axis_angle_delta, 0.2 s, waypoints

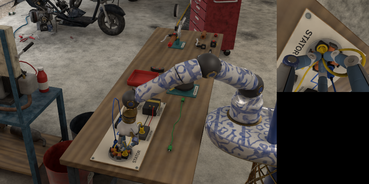R 550 314 918, 11 1 -99, 99 11 11, 6, tips 0 -12 145, 9 5 145, -9 5 145. Base. Camera 189 1355 1857, 24 -82 -51, -96 -28 0

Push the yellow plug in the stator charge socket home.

position: -0.1 0.0 0.5; gripper: 4.3; thumb: 0.0 -1.7 0.1; index: 1.7 1.1 0.1; middle: -1.8 1.1 0.1
base: 0.0 0.0 0.0
